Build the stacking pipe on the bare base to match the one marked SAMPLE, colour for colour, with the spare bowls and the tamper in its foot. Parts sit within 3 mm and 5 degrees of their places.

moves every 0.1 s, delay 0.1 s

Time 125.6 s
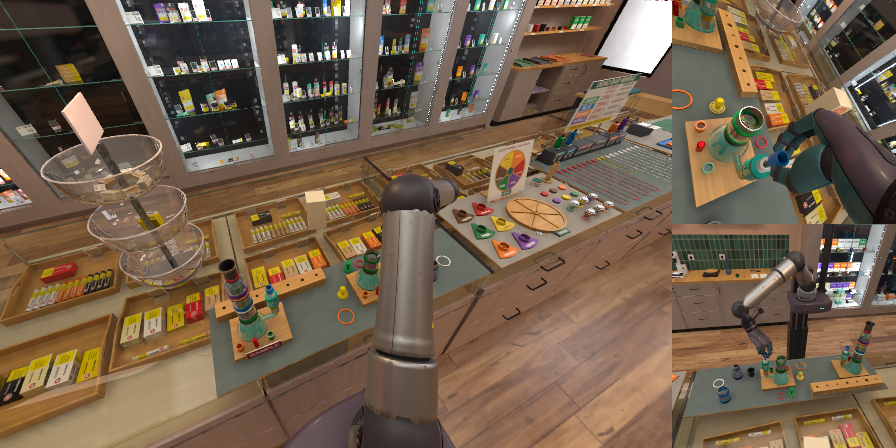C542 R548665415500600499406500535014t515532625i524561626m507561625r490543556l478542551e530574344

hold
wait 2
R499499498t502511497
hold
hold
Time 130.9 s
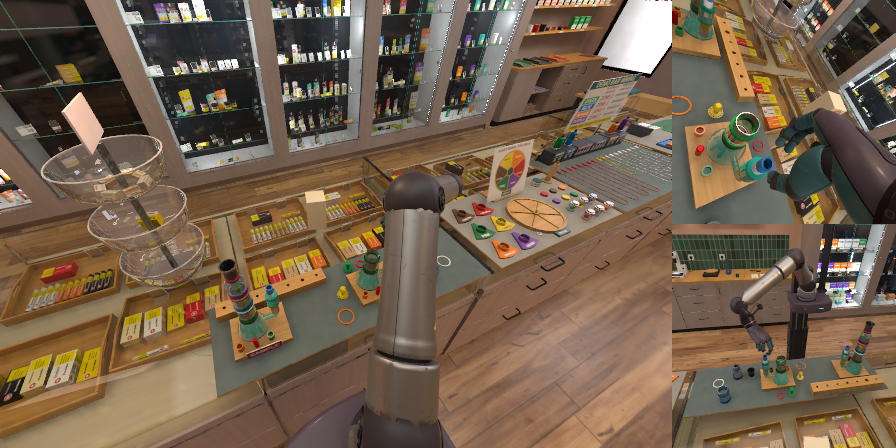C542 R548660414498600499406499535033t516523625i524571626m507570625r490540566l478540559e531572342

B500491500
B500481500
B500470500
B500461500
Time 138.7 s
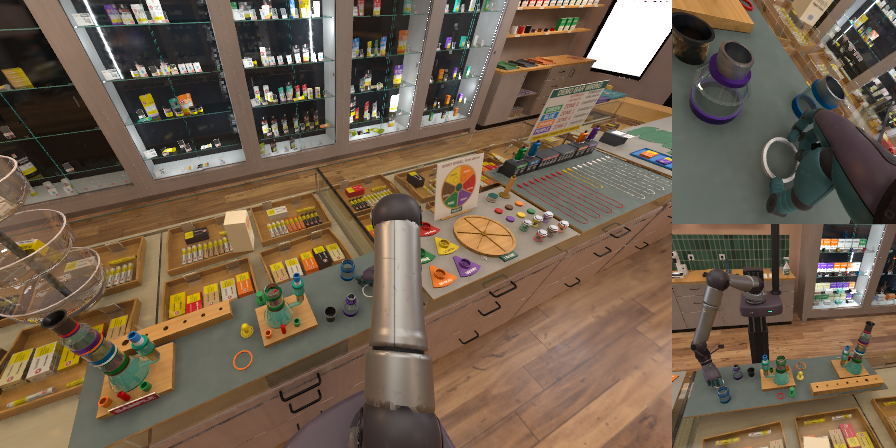C542 R530720398500600500419500558033t515514610i516579609m506544569r490540561l479540555e529590353

hold
R500495498m500501499r499501499
R499485497
R492470496
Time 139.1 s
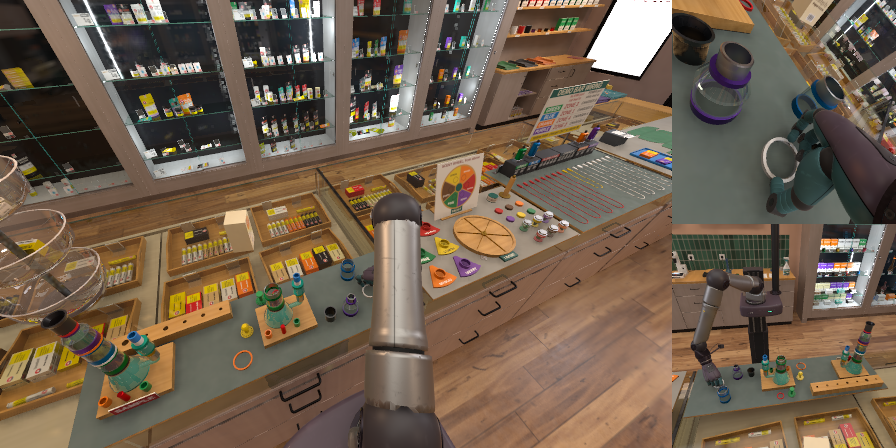C542 R530719398500600500419500558032t515514611i515578610m506544566r490541559l479541554e529590353

R485457493t500504499i501496499r500501499l500500499
R475448490m500500499r500501498
R467445487m500500498l500501498
R462445485r500501498
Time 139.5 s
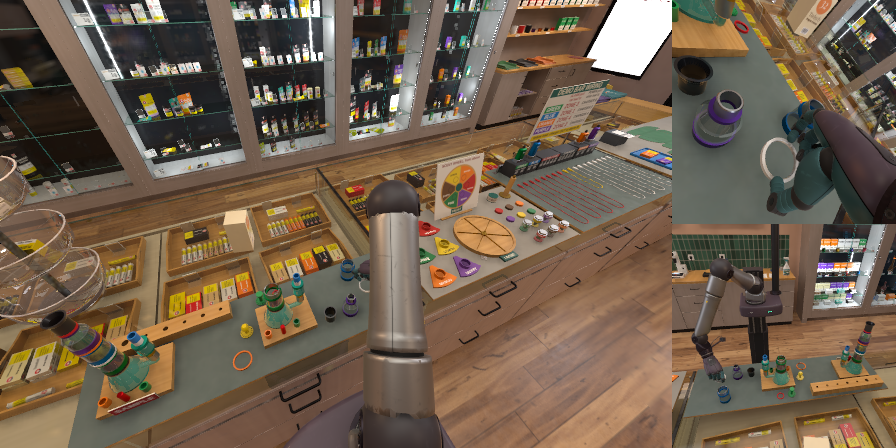C542 R525705395500600500419500559032t515514611i516578610m506545565r490542558l478541553e525580348

R458446484m500500498
R457448483t500505499l500500499
R456449483e478459458
R455450483e480462456
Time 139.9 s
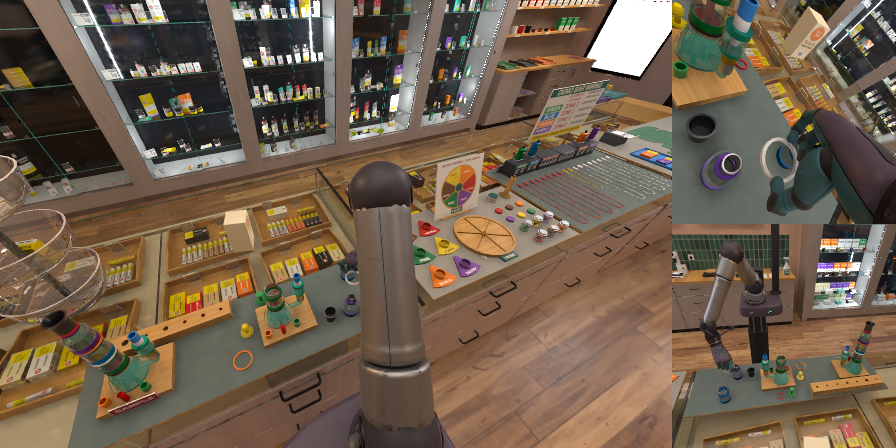C542 R511688391500600500419500559032t515514611i516578610m506545563r490543556l478542551e516564336

R453451483e482465455
R451453483
R449455482
R447461481
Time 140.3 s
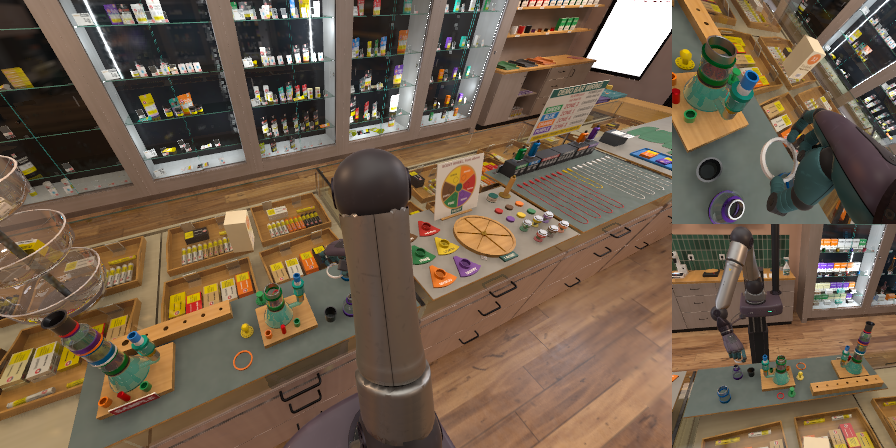C542 R496672385500600500419500559032t515515610i516578610m506545563r490543556l478541551e510552322

R444468480
R440479479
R438490478
R437503477
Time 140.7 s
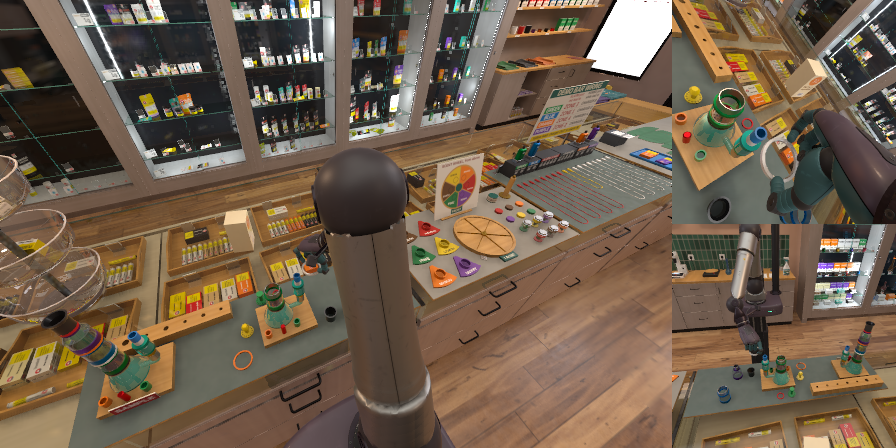C542 R477662379500600500419500558032t515515610i516578610m506545563r490543556l478541551e505545309

R439513477
R444521479
R451526481
R465526486
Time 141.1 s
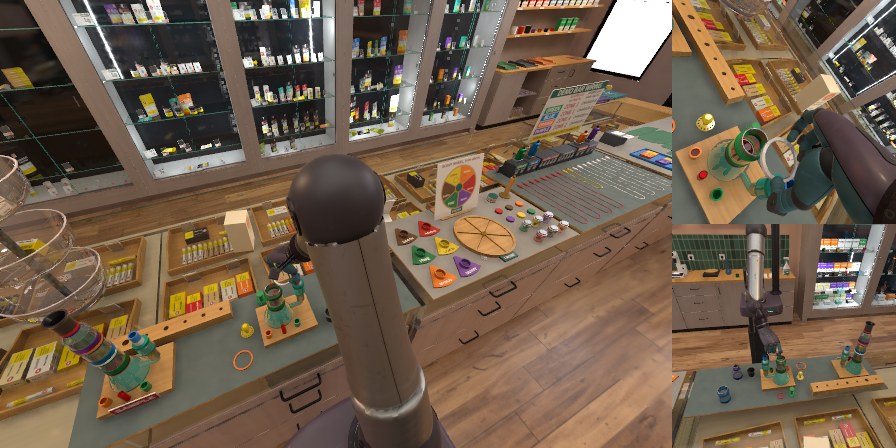C542 R457667372500600500419500558032t515515610i516578610m506545563r490543556l478541551e499545306

R479523491500500500500
R491515495
hold
hold
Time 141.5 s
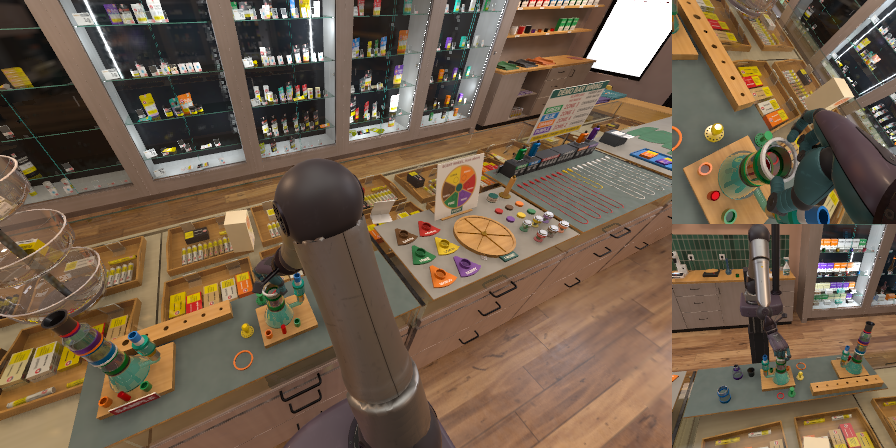C542 R449674369501600500419501558032t515515610i516578610m506545563r490543556l478541551e494549310

hold
R502499500
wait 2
R503499501499500499500
R504499502498500498500
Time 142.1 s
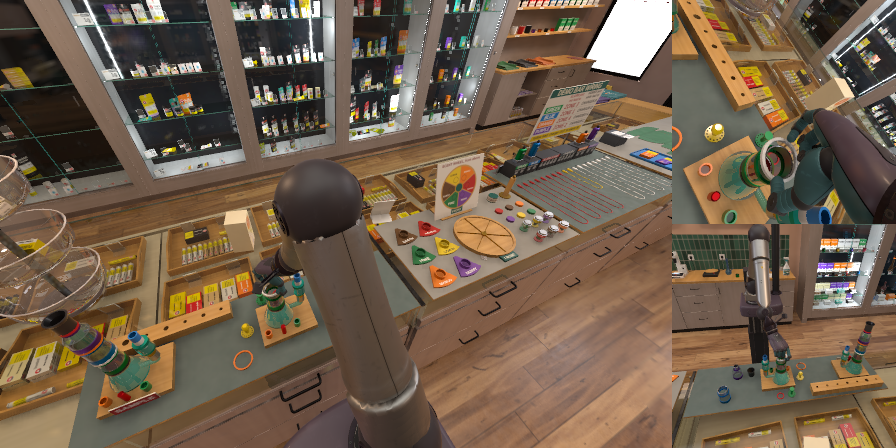C542 R449674369500600500419500558032t515515610i516578610m506545563r490543556l478541551e494549311

R504501502
R503502501
R502504500
R501504500
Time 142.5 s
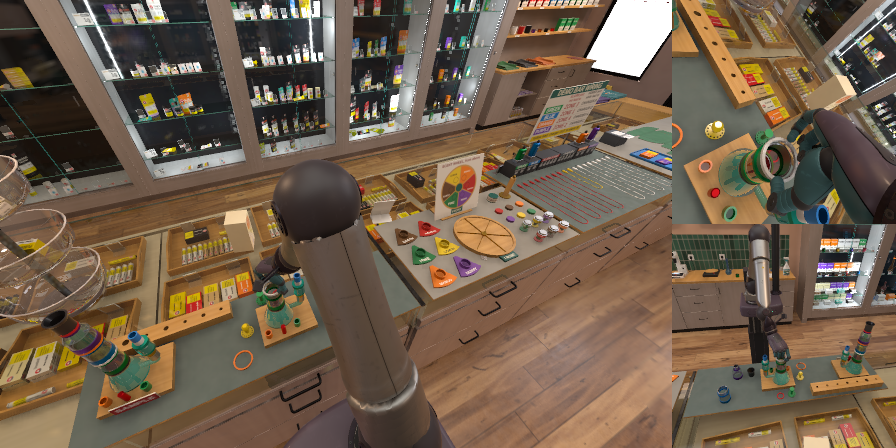C542 R450674370502600498419503558032t515515610i516578610m506545563r490543556l478541551e493550311

R501506499
R501508499e502504509
R502509499
R502509499
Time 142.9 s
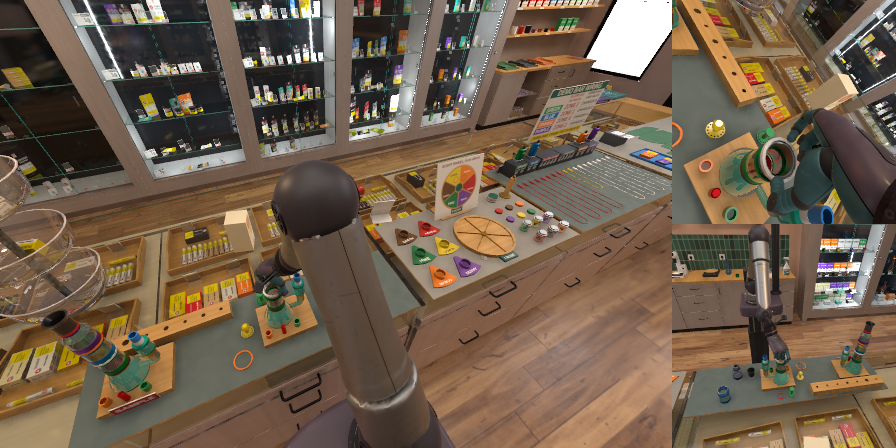C542 R450676370502600498419503558032t515515610i516578610m506545563r490543556l478541551e493551313

R502507499
R501505499
hold
hold
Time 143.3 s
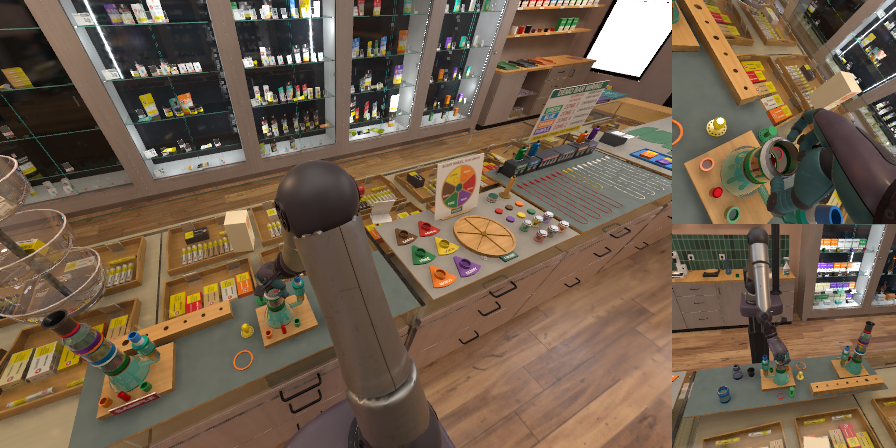C542 R450679370502600498419503558032t515515610i516579610m506545563r490543556l478541551e493552315

hold
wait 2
R502500500
hold
hold
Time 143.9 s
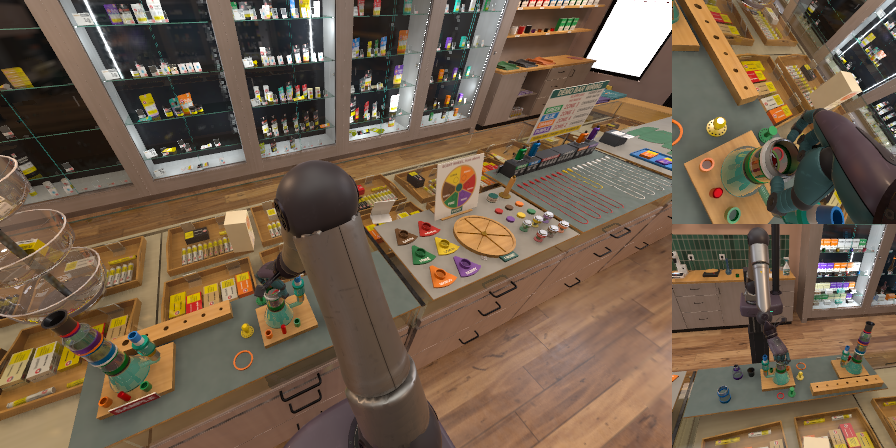C542 R450679370502600498419503558032t515515610i516578610m506545563r490543556l478541551e493552315

hold
Rt501503499i500497499
Rt500501500i500499500
Rt500499502i500501502
R502499499t499498504i500503504
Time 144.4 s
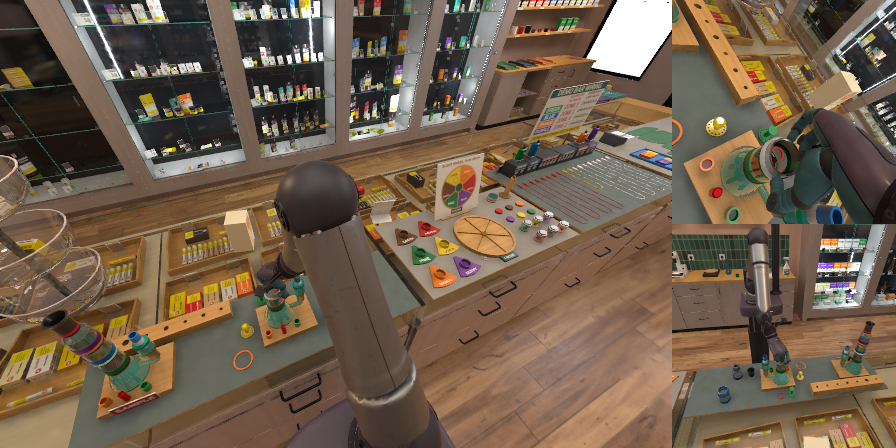C542 R450680370502600498419503558032t516515610i516579610m506545563r490543556l478541551e493552316

Ri500503504
Rt499499503
Rt500499501
R502494499i500499501
R502488500
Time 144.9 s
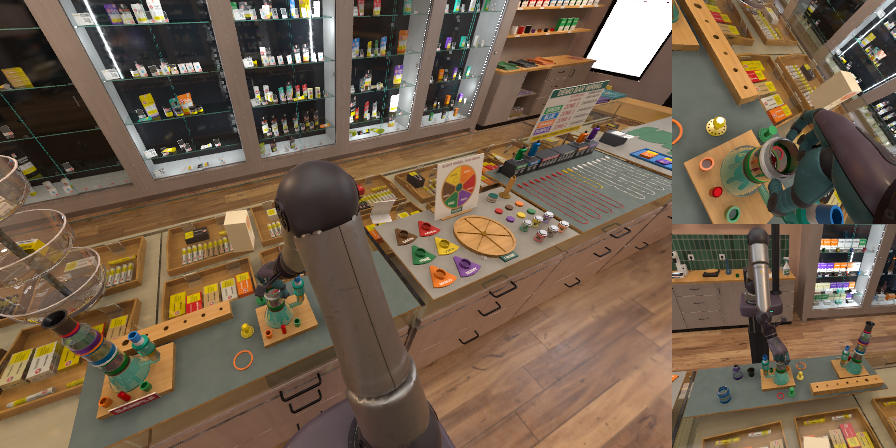C542 R450679370502600498419503558036t515512615i516582614m506545563r490543556l478541551e493552315

R502479500
R501474499i500501500m500499504r500498502l500499501
R501473499t500499499m500499507r500499504l501498505
R501476499i499502500m500498507l500499504
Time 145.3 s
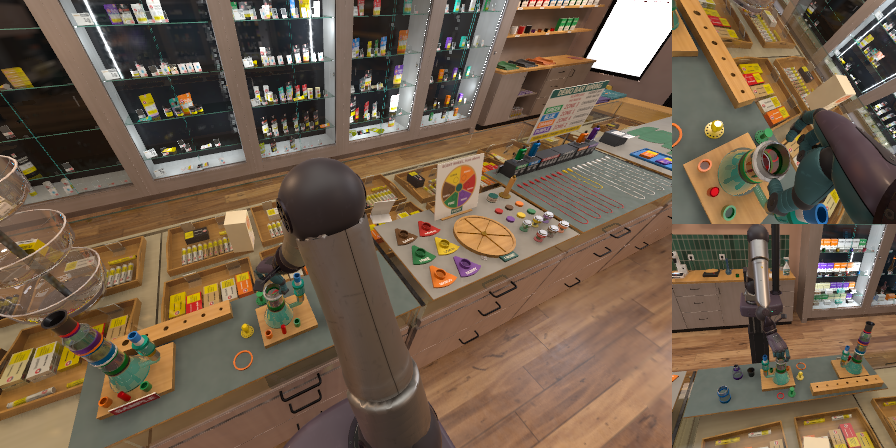C542 R450673370502600498419503558036t515512615i516582615m506544565r490542557l478541551e495549312

R501484499m500500506r500499507l501499503
Rt500499500m500500504l500500502
Rm500501503
Rr500500502l500500502
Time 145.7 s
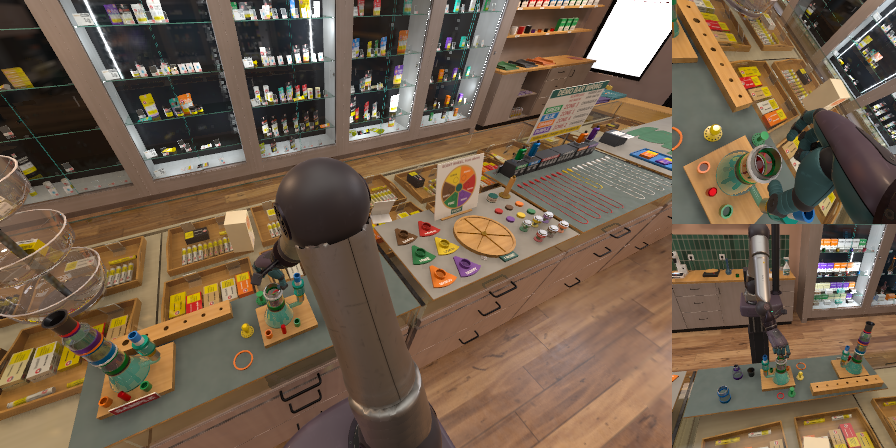C542 R450668370502600498419503558038t515511614i515583615m506543573r490540564l478540556e495547307

Rm500500501
Rm500500501l501500502
Rt500499500i500501501m500500501
Rt501495505i502507506m499501512
Rt503488509i503515510m499510532
Rt500482509i504519508m499539547
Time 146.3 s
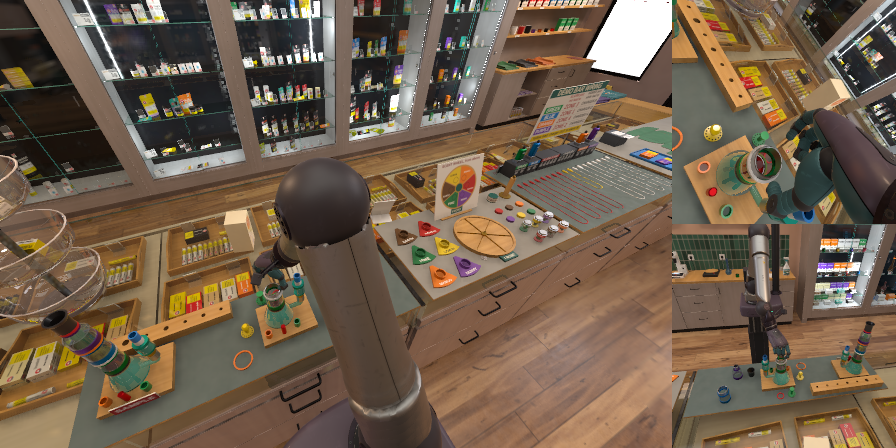C542 R450668370502600498419503558043t516507617i516588619m506543581r490541566l479540558e495547307

Rt497484504i506514503m501559538l500500501
Rt500490501i504504501m501546520
Rt500495499i505501499m501527502
Rm501512500
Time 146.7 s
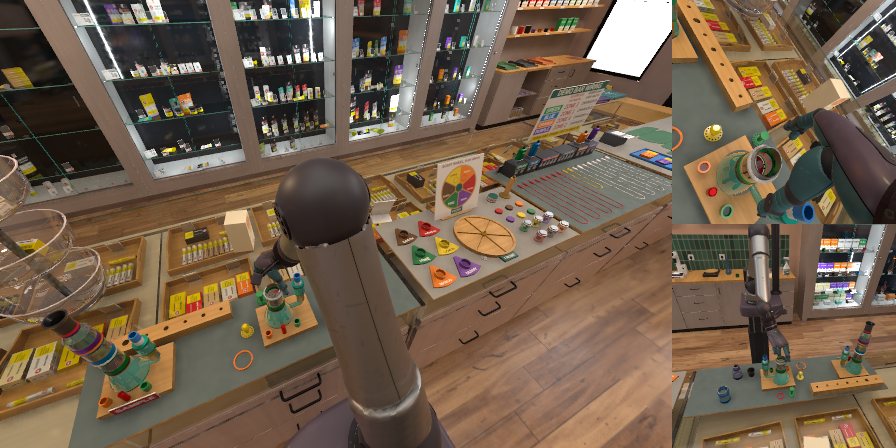C542 R450668370502600498419503558096t515489623i521603625m506597626r490541566l479540559e495547307

Ri502503499
Rm500504500
R500499498t499513502i500488502m500490500
R495499492500498500500t499518502i500483502m500488500
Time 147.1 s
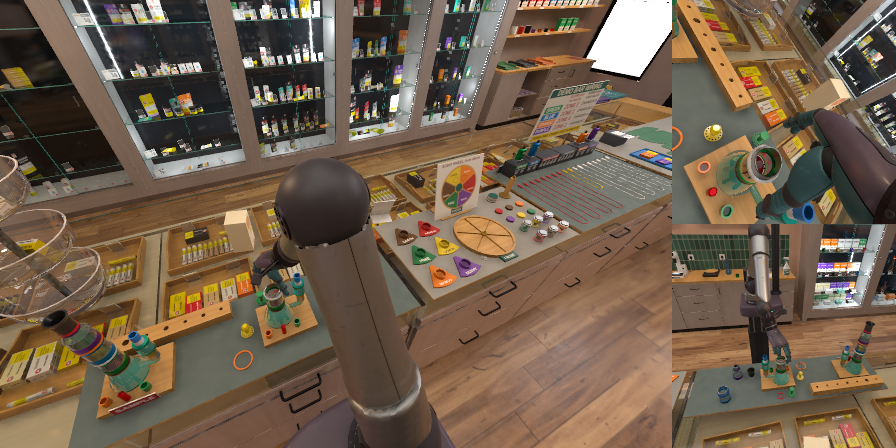C542 R450668370502600498419503558096t516488623i524606624m507606625r490541566l479540559e495547307

R487500483500497501500m500488500
R477504473500495501500t500511500i500490500m500489500
R469511468501494501500t500511500i500490500m500488500
R463523468501494501500t500512500i500490500m500488500
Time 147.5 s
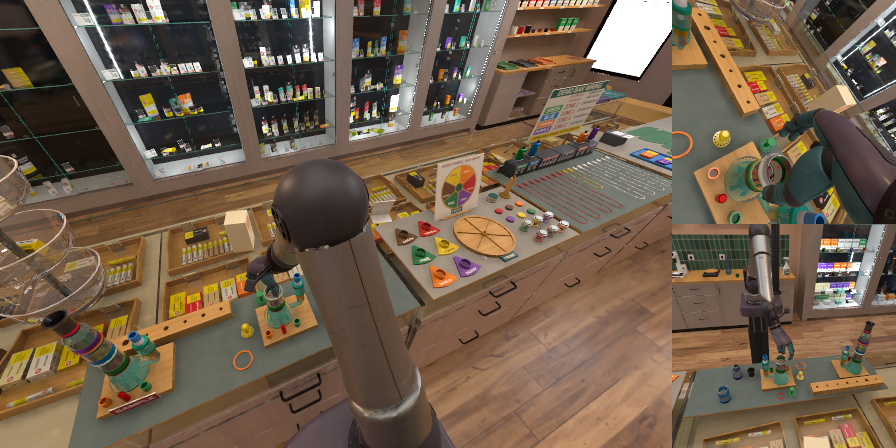C542 R445669364502600498417502555067t515507625i524588626m506590626r490541566l479540559e495546306

R460534474t500511500i500490500m500488500
R460543484500499501500t500499500i500500499m500499500
R462546492501502501500t501503499i500497499m500497499r500500499l500500499
R470548497501505501500i500495500m500495500r500500501l500499500
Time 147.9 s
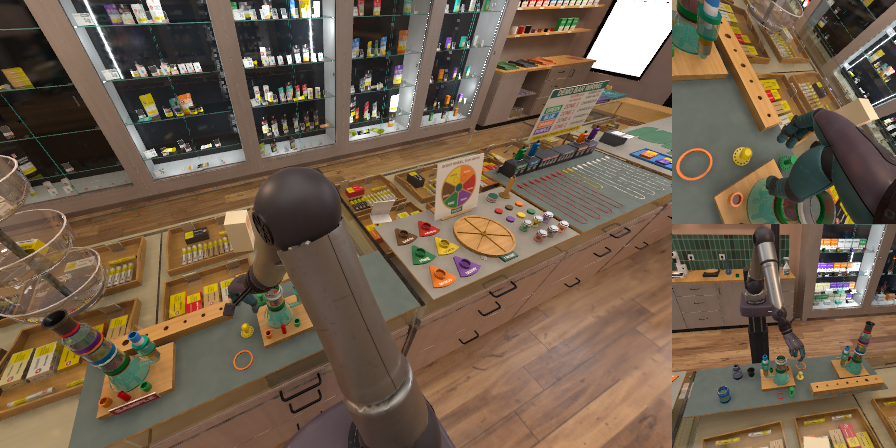C542 R431680357501600498415502552049t515516625i524579625m506580626r490541566l479540559e488551310

R480545500502506501500t500504500i500495500m500495500
R490537502501506501500t500503500i500496500m500495500r500500501
R497526502501505501500t500504500m500499500r500500499
R500514501501503501500t499500500m500499500r500500499
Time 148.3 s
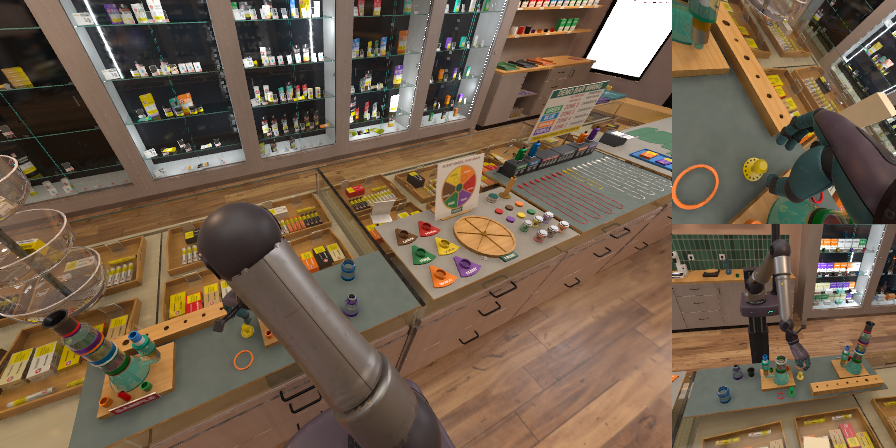C542 R425695357500600499418501557040t515519624i524574625m506574625r490540566l478539559e470563309

Rt500502500i500498500m500498500
Rt500499500i500500501m500499500
Ri500501500r500500501
Ri500501500
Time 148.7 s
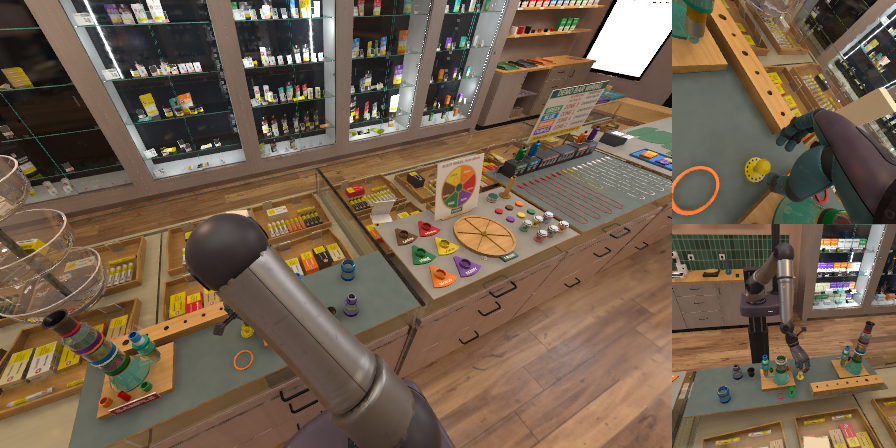C542 R424697357500600500419500559038t515520624i524573626m506573625r490540566l478539559e465567308

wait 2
R502504499
R502510499
R503518499
R502522499e483520501
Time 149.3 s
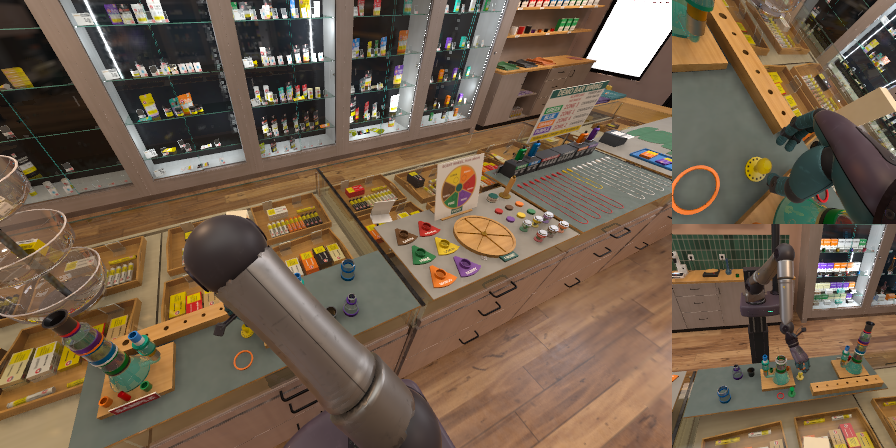C542 R424699357500600500419500559038t515520624i524574625m506573625r490540566l478539559e464568308

R502524500e482522501
R502523500500500500500t500505500i500495500m500495500e484522502
R502518499e488517501
R502512499i500495500m500495500e491512500
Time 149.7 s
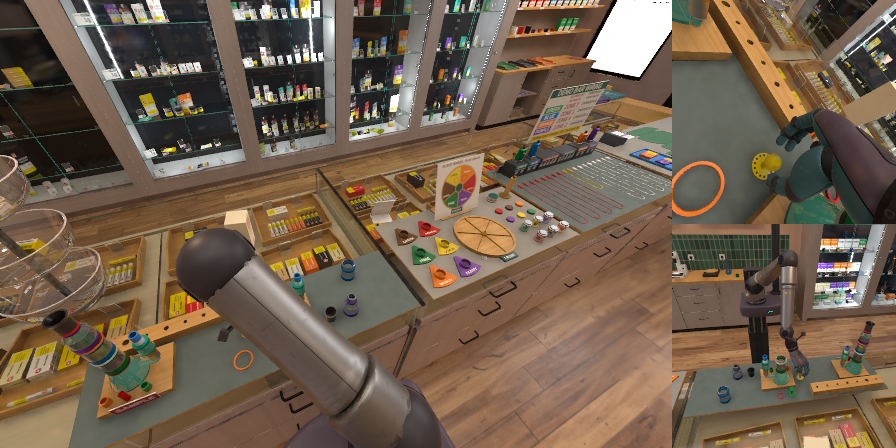C542 R425706357500600500419500558037t515521624i524573625m506572625r490540566l478539559e459574309

Rt500504500i500495500m500495500
R501502500t500504500i500495500m500495500
Ri500495500m500495500
Rt500504500i500495500m500495500
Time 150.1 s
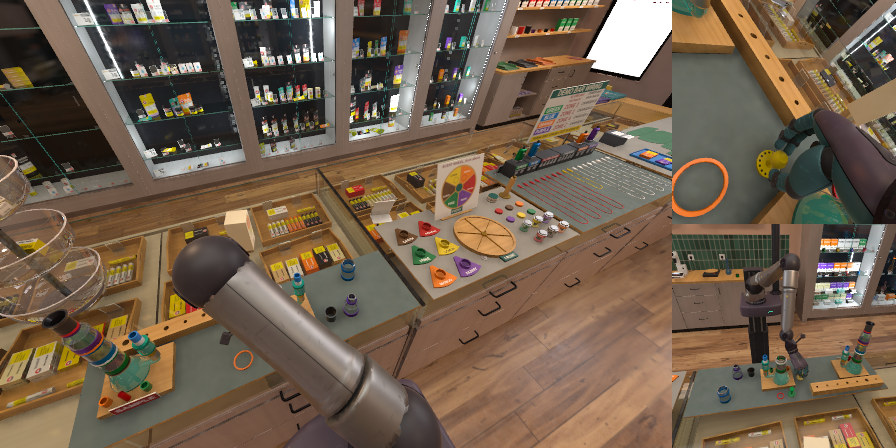C542 R425709357500600500419500558024t515526624i524566625m506565625r490540566l478539559e457577309

Rt500504500i500495500m500495500
Rt500499500i500494500m500499500
Rt500503499i499498499m500498499r500500499
Rt500508498i499497499m500497498r500500498l501501498
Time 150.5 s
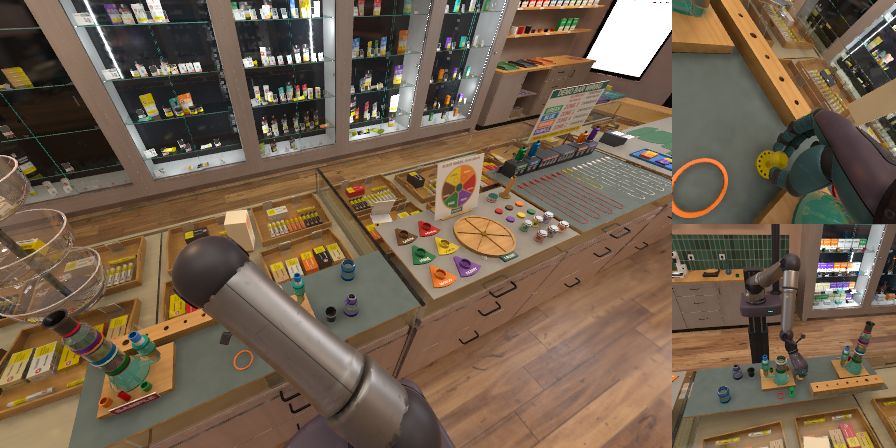C542 R425710357500600500419500558019t515528625i524561626m506562626r490540566l478539559e456577309

Rt501512497i499498498m500496498r500500497
Rt501509498m500497499r500500497l501501497
R501495499t501509498i499496499m500496499r500500497
R501487499500499500500r500500497l500500498
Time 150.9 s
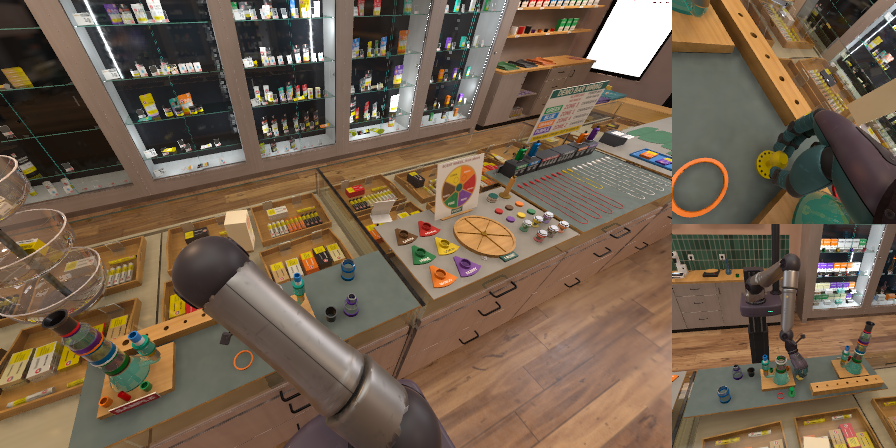C542 R425710357500600500419500558018t515529624i524562625m507562625r490540564l479540557e456577309

R502473499500495500500i499495499r500500497l500500498
R504459499500491500500
R507447498500487500500t501509498m499495498r500500497l500501498
R512440495500485500500l500501498e559451507
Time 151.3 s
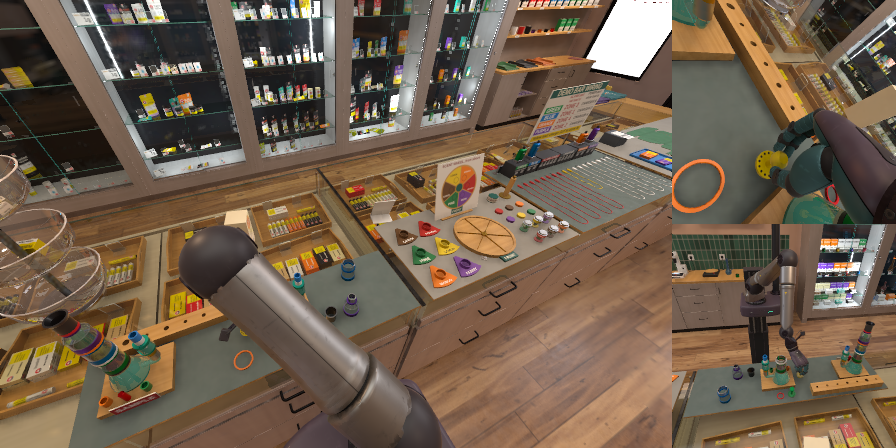C542 R425703357500600500416500555018t515529624i524562626m507562626r490540560l479540555e462571310

R518436492500486500500t501511497i499494498r500501497l500501498e563451500
R525437489500487500500t501512497m500494498l500501498e561454489
R532439489500491500500
R536441490500494500500r499501499
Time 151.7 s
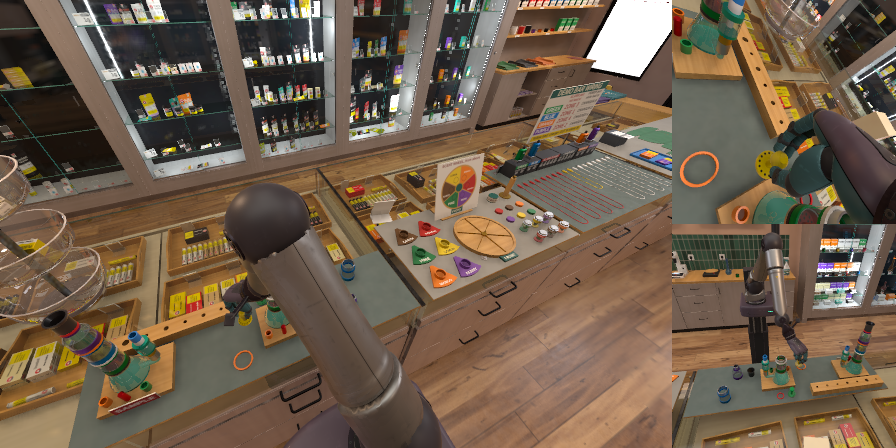C542 R429683354500600500409500541017t515529624i524561625m506561625r490541558l478541552e481555310

R537446500499498500500
R536454515499502500500
R533468531499505500500r500501499
R530483543499508500500
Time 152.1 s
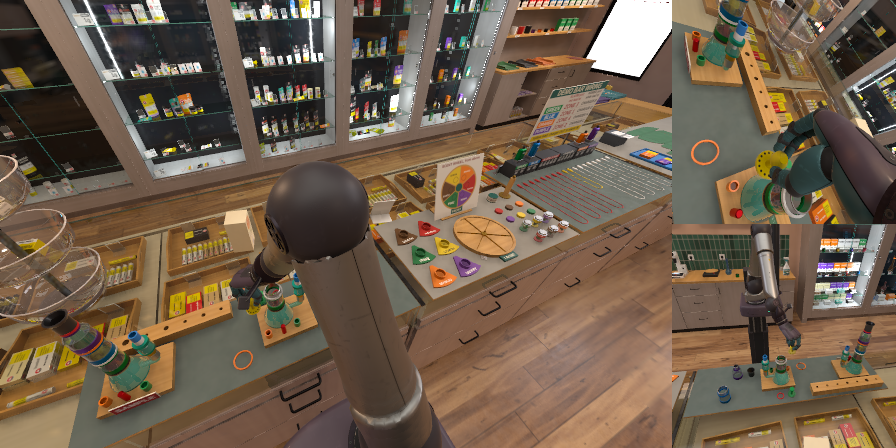C541 R440665355500600501407499537017t515529624i524561625m506561626r490542557l478542551e495544300

R524496542499509500500
R517507531500508499500
R510510518
hold
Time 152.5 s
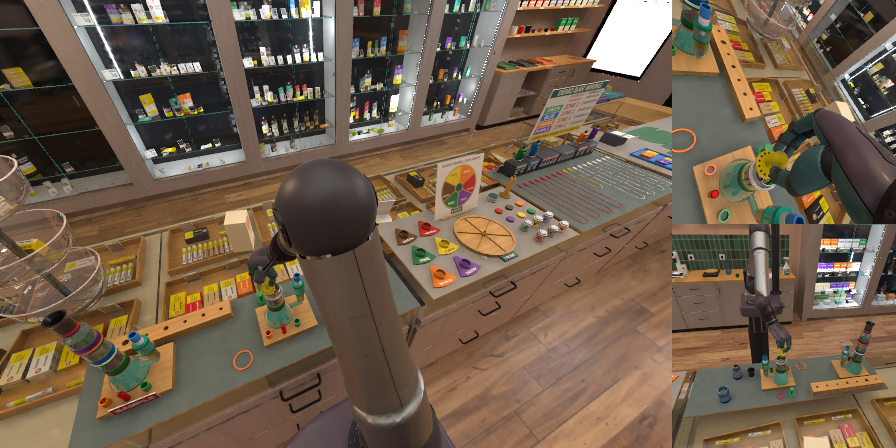C542 R448661367500600500411500545017t515529624i524561625m506561626r490542556l478542551e496545302

R503503502500501500500
hold
hold
hold
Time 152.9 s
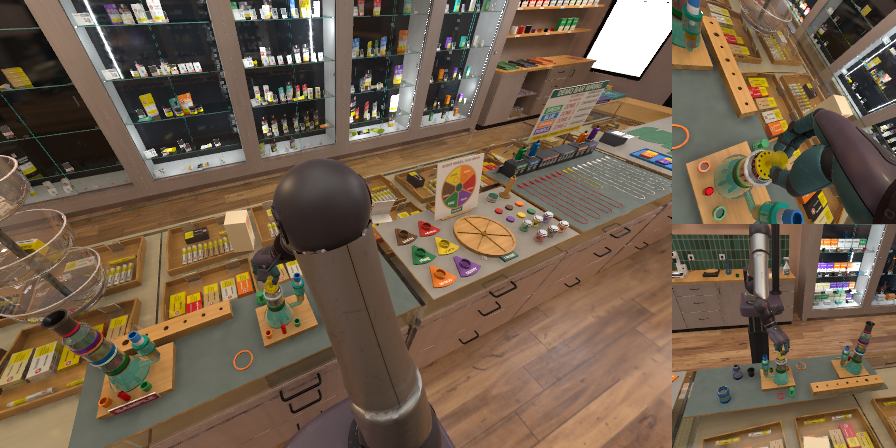C542 R449663369500600500412501547017t515529624i524561625m506561626r490542556l478542551e495546304

R501500500502500501500
R500502500503500501500
R501504500503500501500
R501505499
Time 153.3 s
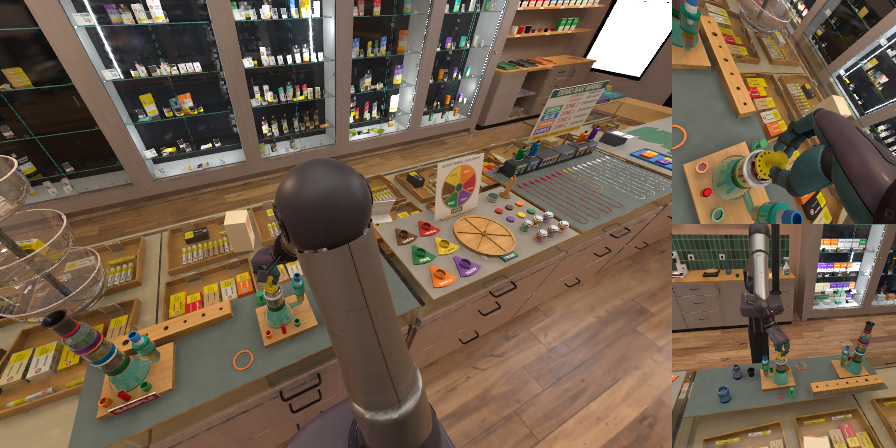C542 R449664370500600502412499547017t515529624i524561625m506561626r490542556l478542551e496546305

R502505500
R501505499
R501506499
R501508499t500511497
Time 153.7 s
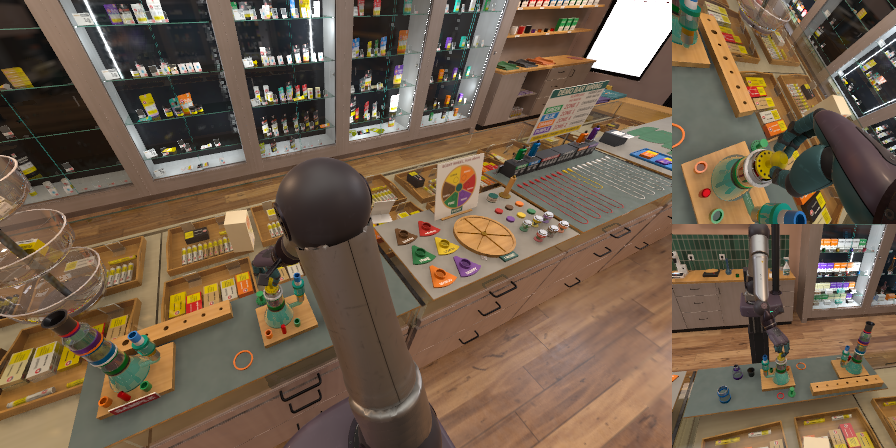C542 R449666370499600503412498547017t515529624i524561625m506561626r490542556l478542551e496546306

R501510499
R502510500
R502508500
R501505500
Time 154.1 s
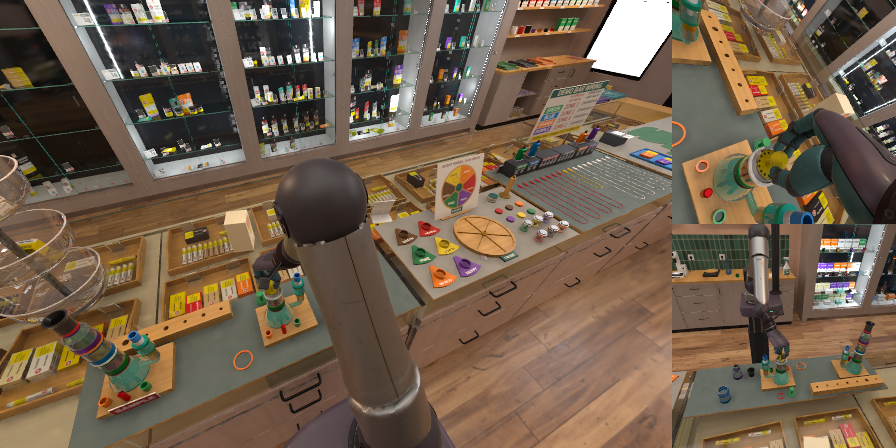C542 R449669370499600502412498547017t515529624i524561625m506561626r490542556l478542551e495548308

R501502499
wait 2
Rt500509498i500496499m500496498
Rt500503499i500499499m500499499
Rt500499500i500501500m500501500
Rt500497500i499503500m500503500
Rt500495500i500505500m500505500
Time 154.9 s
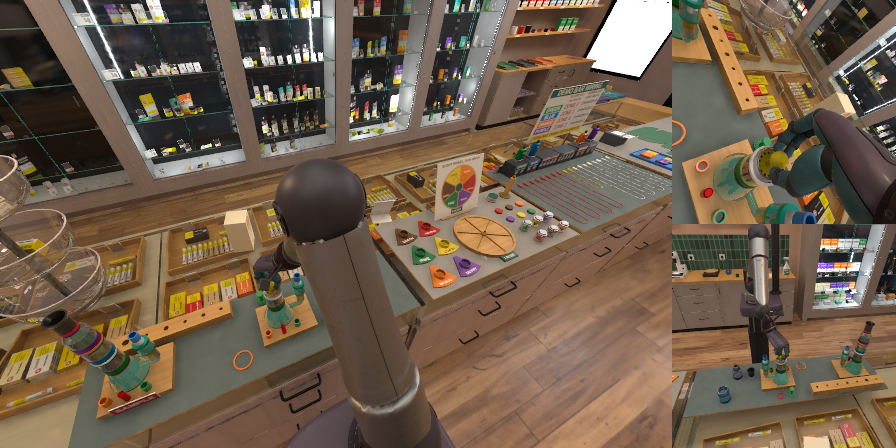C542 R449670370499600503412498547019t515528624i524562625m506562625r490542556l478542551e494548309

Rt500492500i500510500m500511500r500500503l500499502
Rt500495500i500508500m500508500r500499504l501498506
Rt500498500i500505500r500498507
R501498499i500501500r500499504l500499502
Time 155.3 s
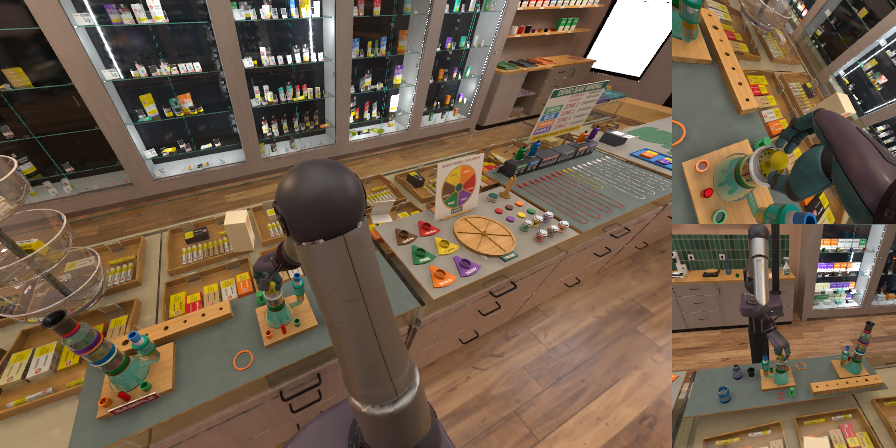C542 R449670370499600503412498547034t515521624i524571625m506571626r490542559l478540553e494548309

R502491499t500501500r500501503l500500502
R502482500t500495500i500505500m500505500r500500502l500500502
R507473503500498500500t500483500i500517500m500517500r500500502
R514470509500497500500t500482500i500518500m500518500
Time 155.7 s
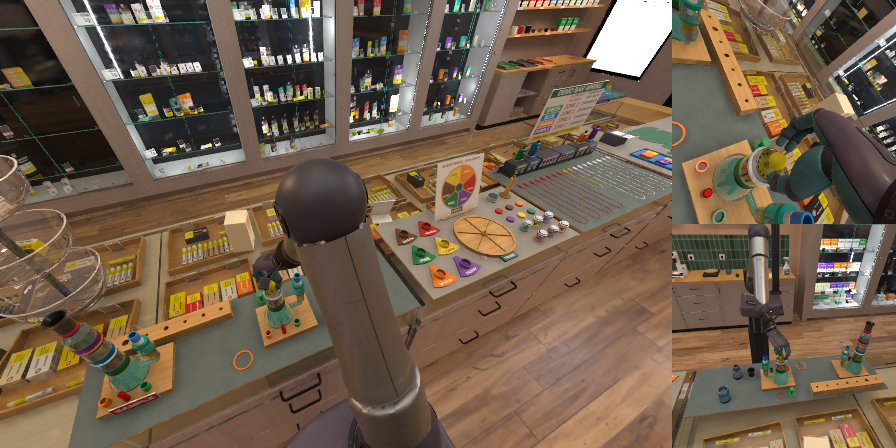C542 R449668370499600502412498548036t515521624i524572625m506573625r490542563l478539558e495547308

R528474519500494500500r500500502l500500501
R541482529499492500500r500499501
R551493536499490500500r500499501
R555502539499489500500
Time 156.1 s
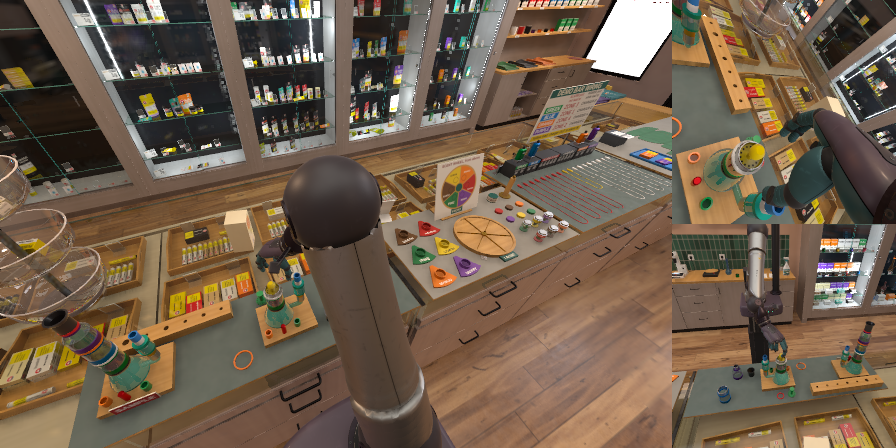C541 R456659375499600503409498542071t515504624i524590625m506590625r490541566l478539559e498545306

R555514538499489500500
R553523535499489500500
R551532533499489500500
R549536532500489500500e516534550
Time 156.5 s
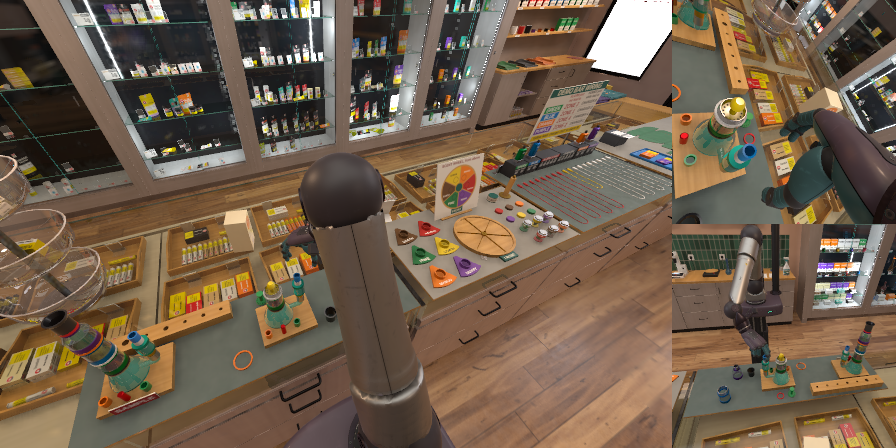C542 R473663388499600501405499531072t515503624i524590625m506591625r490540566l478539559e501551318

R548536534500490500500e519537549
R548534535500491500500
R549531537500492499500
R549530537500493499500
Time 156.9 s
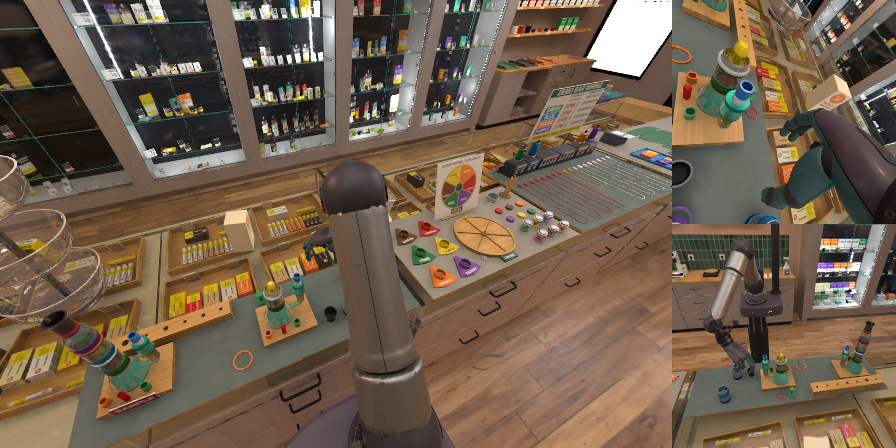C542 R489674399499600501402499519072t515503624i524590625m506591625r490540566l478539559e506563334

R547529535500494499500
R542528532500495500500
R532525524
R521521515
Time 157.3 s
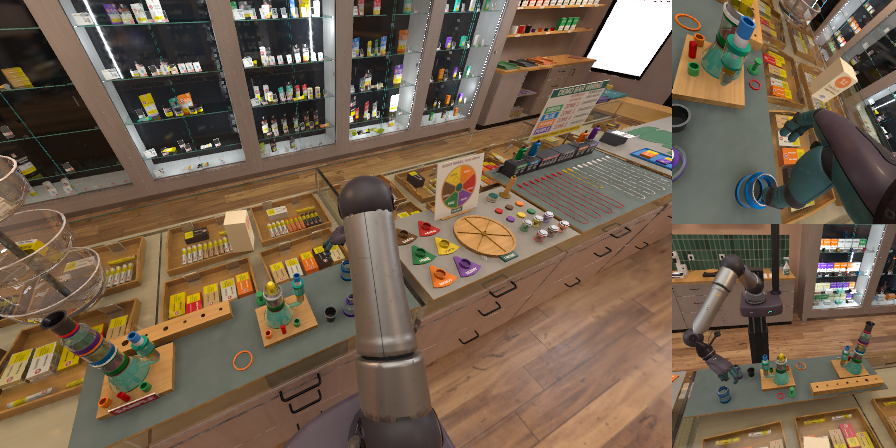C542 R504684411500600500401500511072t515503624i524590625m506591625r490540566l478539559e513577346

R510513507
hold
hold
hold
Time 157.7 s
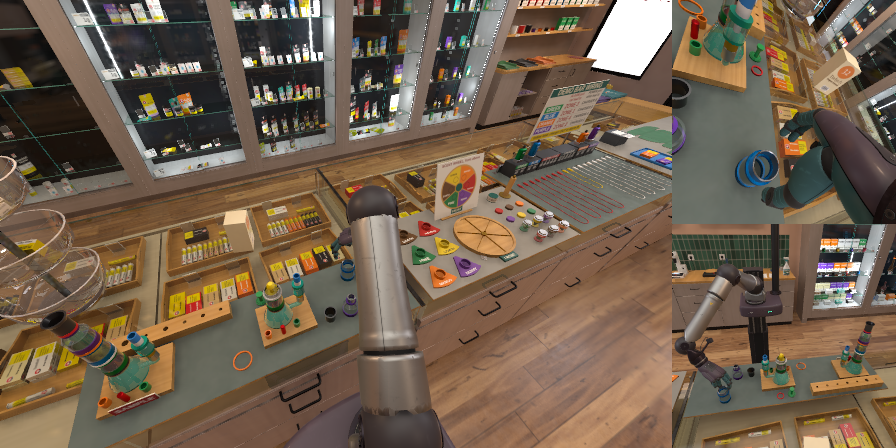C542 R509690415500600500401500510072t515503624i524590625m506591625r490540566l478539559e516584350

hold
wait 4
R500505498
R500511498500499499500
R500523498
